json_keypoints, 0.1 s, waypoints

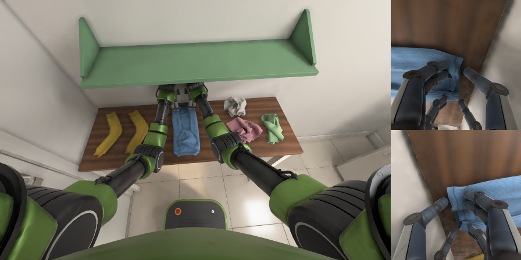R 726 26 831, -1 7 -100, -100 -5 0, 28, tips 0 -23 145, 12 22 147, -12 22 146. L 713 124 830, 0 -7 -100, 99 12 0, 29, tips 0 24 145, 12 -22 147, -12 -22 147. Base. Camera 104 1 1541, 52 0 -85, 0 -100 0
{"right": {"points": [726.6, 17.1, 950.3, 749.9, 26.8, 830.5, 701.5, 24.5, 830.7], "thumb": [0.0, -23.2, 145.5], "index": [11.5, 22.3, 146.8], "middle": [-11.5, 22.3, 146.4]}, "left": {"points": [712.6, 132.3, 950.1, 737.3, 126.7, 830.3, 688.8, 120.9, 830.5], "thumb": [0.0, 23.5, 145.3], "index": [11.5, -22.5, 146.6], "middle": [-11.5, -22.3, 146.7]}, "base": [0.0, 0.0, 0.000]}

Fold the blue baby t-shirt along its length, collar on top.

{"right": {"points": [728.6, 17.1, 938.3, 751.9, 26.9, 818.5, 703.5, 24.5, 818.7], "thumb": [0.0, -23.4, 145.4], "index": [11.5, 22.4, 146.7], "middle": [-11.5, 22.4, 146.3]}, "left": {"points": [714.5, 132.2, 938.1, 739.3, 126.7, 818.3, 690.8, 120.9, 818.5], "thumb": [0.0, 23.6, 145.3], "index": [11.5, -22.6, 146.5], "middle": [-11.5, -22.4, 146.6]}}
